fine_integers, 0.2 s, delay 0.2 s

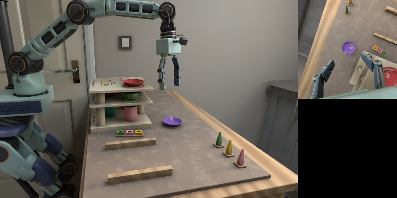R 630 -301 183, 6 -10 -99, -82 -58 1, 99. Base. Camera 317 -1043 366, 27 91 -30, 96 -28 2
62986,-30097,18330,27277,-14151,1540,9947,0,0,0

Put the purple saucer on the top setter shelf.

63610,-32160,9286,27271,-14155,1815,10248,-4,-13,-1
